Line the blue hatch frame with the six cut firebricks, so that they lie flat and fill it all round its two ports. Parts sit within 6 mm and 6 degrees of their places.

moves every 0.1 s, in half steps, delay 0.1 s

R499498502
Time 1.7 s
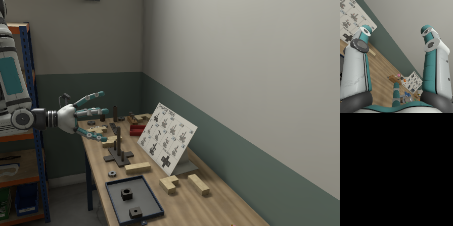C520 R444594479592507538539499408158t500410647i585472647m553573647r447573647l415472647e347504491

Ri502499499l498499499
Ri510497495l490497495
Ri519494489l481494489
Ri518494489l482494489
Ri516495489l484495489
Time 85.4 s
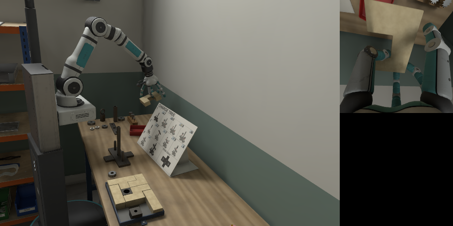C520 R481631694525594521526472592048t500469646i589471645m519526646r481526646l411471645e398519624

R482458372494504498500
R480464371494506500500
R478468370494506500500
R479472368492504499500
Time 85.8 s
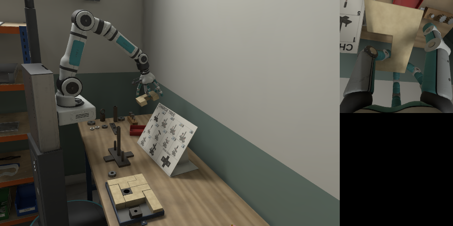C520 R477624667528594518529474592048t500469646i589471645m519526646r481526646l411471645e385513609

R481476367492504499500
R483480368490504498500
R483484368489504500500
R486488367489504500500
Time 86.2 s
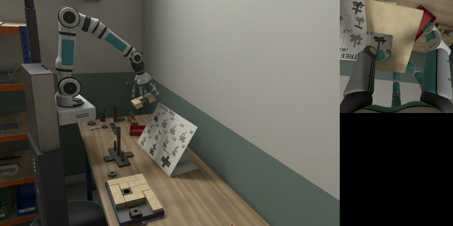C520 R473620643530595512530478593048t500469646i589471645m519526646r481526646l411471645e374511602

R488490365487504500500
R491494364485502499500
R495498366487502500500
R496502366487502500500
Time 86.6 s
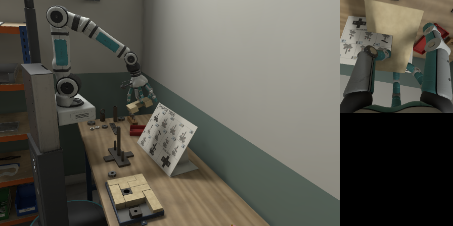C520 R471619614531595505532485594048t500469646i589471645m519526646r481526646l411471645e364511599

R499506365485502501500
R501510366484502503500
R505516367486504503500
R506522368487504501500
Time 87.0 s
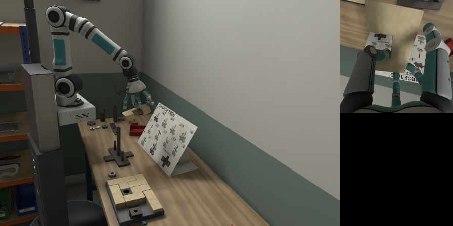C520 R471621583531595495533494594048t500469646i589471645m519526646r481526646l411471645e365511601

R507528366487502501500
R508530369489502502500
R511536372488502504500
R513544373488502504500
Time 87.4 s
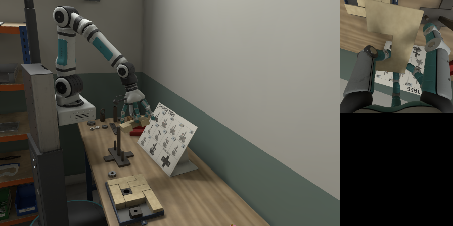C520 R472628555530595488535501594048t500469646i589471645m519526646r481526646l411471645e377511597

R514550375489502502500
R516556378490502503500
R516560382490502503500
R517566385491502501500
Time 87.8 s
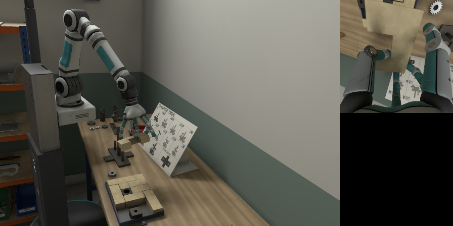C520 R475640529528594482536507593048t500469646i589471645m519526646r481526646l411471645e393515584

R513556407493500502500
R506530451
Rm486485490r513486492
R499496502
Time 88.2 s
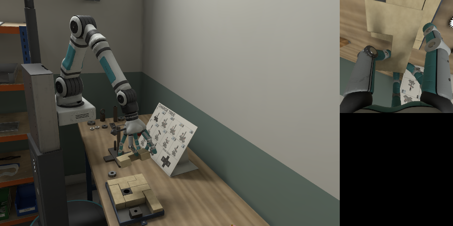C520 R477647516527594480536510593048t500469646i589471645m519526646r481526646l411471645e401520576

hold
R500498500498502499500
R501500496
R508524462497500501500
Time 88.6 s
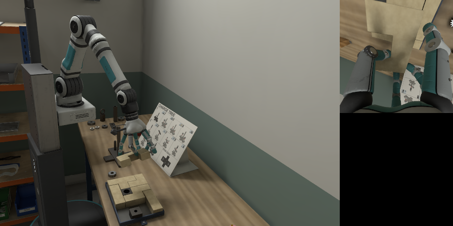C520 R477648516528594479536510593048t500469646i589471645m519526646r481526646l411471645e401520576

R515554420495500502500
R517574402501500509500
R519574404509500516500
R515562418517502523500
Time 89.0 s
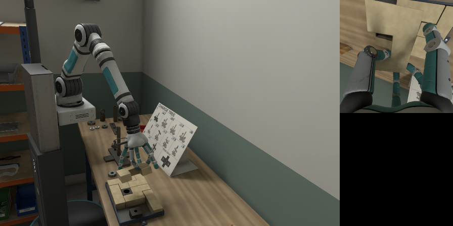C520 R481662498521596481536511593048t500469646i589471645m519526646r481526646l411471645e412532561

R514550435523502530500
R511544447523500530500
R509544452518500521500
R510542457510500512500
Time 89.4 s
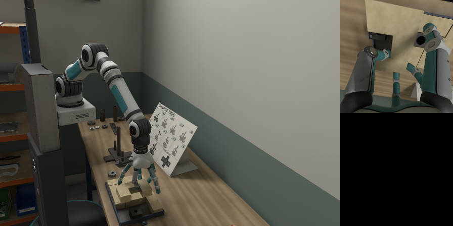C520 R483673485502600497535502594048t500469646i589471645m519526646r481526646l411471645e423552547

R506538466504500506500
R504528478
R502512490
hold
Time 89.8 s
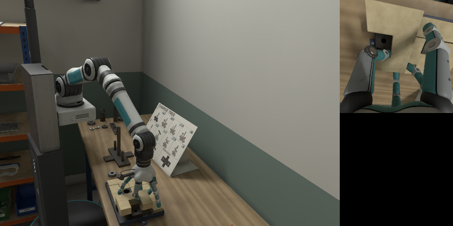C520 R484680480499600500535500594048t500469646i589471645m519526646r481526646l411471645e425562542

hold
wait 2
R499498504
R498498506
hold
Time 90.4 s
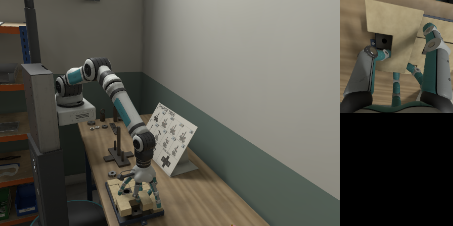C520 R484680480499600499535501594048t500469646i589471645m519526646r481526646l411471645e425561542

hold
hold
R499498502498500499500
R501500503497500497500
R501500503495498496500
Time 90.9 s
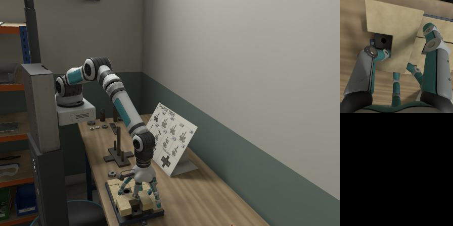C520 R484680480500600499535501594048t500469646i589471645m519526646r481526646l411471645e425561542

R499498502495498496500
R499502502
R497506501m486484491r514487493
R495506502
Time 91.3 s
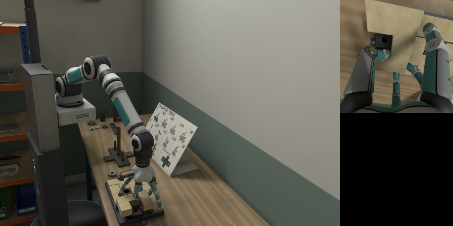C520 R485681480502600497534502594048t500469646i589471645m519526646r481526646l411471645e425560543

R492500504
hold
hold
R499498502500500504500
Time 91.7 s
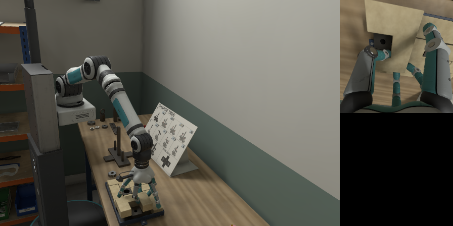C520 R484682481503600497534502594048t500469646i589471645m519526646r482526646l411471645e425560543

R502502501502500507500
R503504499503500510500
R502506501503500510500
R502508501
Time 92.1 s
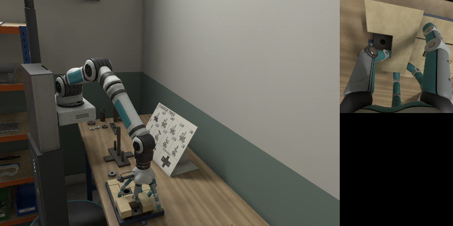C520 R484683480497600499534502594048t500469646i589471645m519526646r482526646l411471645e427564542

R500510500
R497510501
R497508501
hold
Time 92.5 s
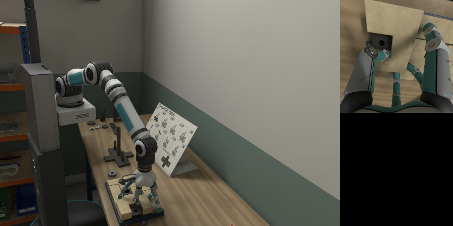C520 R484686480496600499534502594048t500469646i589471645m519526646r482526646l411471645e427566541

hold
hold
R499498502t500516493m489488493r510489495
Rt500506498m496496498r503496498
Rt500499500m500501500r500501500
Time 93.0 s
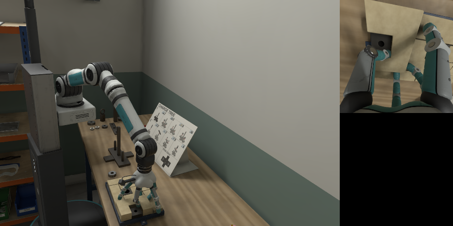C520 R484687480496600499534502594048t500469646i589471645m520526646r482526646l411471645e428566541

hold
Rt500500499m500501500r499501500
Rt500500499r499501500
Rt500497500m502502500r498503500
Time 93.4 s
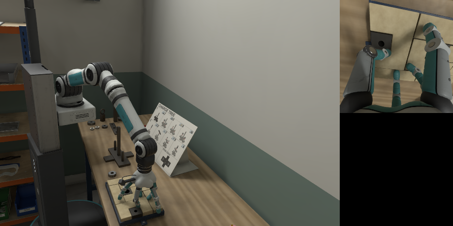C520 R484687480496600499534502594051t500467646i589471645m520528647r481527646l411471645e428566541

Rt500494500i508497496m503504500r497504500l492498496
Ri513496492r497504501l487496493
Rt500497500i515495491r497503501l487496492
R497494501t500498501i513496491r497503501l487496491
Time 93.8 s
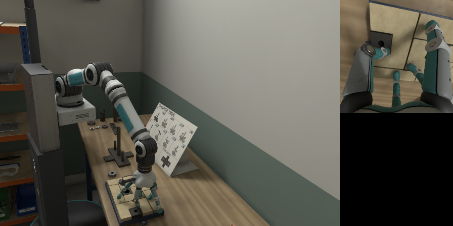C520 R484686480496600499534502594060t500462646i598468640m523531647r479530646l402468640e428566541

R497470501t500495501i511497491m503504500r494507501l489497492
R497440503499500497500t500492500i505498495m505506500r494508500l492497494
R492416510490500488500t500490500m506509500r494508500l495498496
R483408517481500478500t500492500i502499498m505507500r496506500
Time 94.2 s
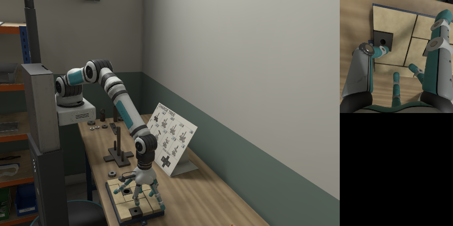C520 R484678481498600498534503594074t500455647i607465634m526536647r473537647l389464631e424557544

R476410525476500472500t500495500m503505500l499500499
R470420529473500469500
R469436531476500474500r499501500l499500499
R471452532484500481500l498499498
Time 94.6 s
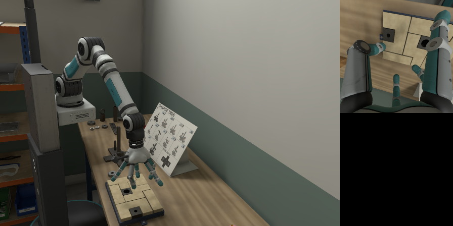C520 R480660485519596479536513592086t500449647i606465635m530541647r470541647l389464631e411534557

R482472521491498490500
R493488508
R499498502500500500500
R499500502
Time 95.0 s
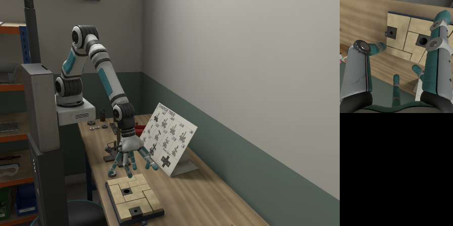C520 R477655488525593473536517592087t500448647i606465635m530542647r470542647l387463629e408530560

hold
hold
hold
hold
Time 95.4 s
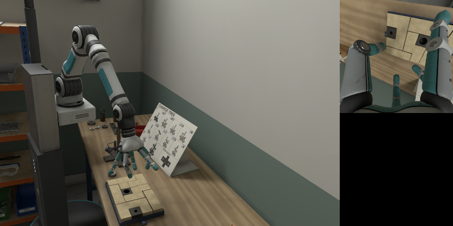C520 R477655488525593474536516592087t500448647i606465635m530542647r470542647l387463629e408530560

hold
hold
hold
hold
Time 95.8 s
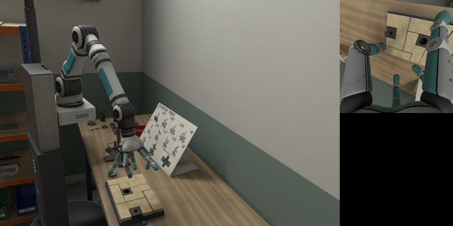C520 R477655488525593474536516592087t500448647i606465635m530542647r470542647l387463629e408530560

done
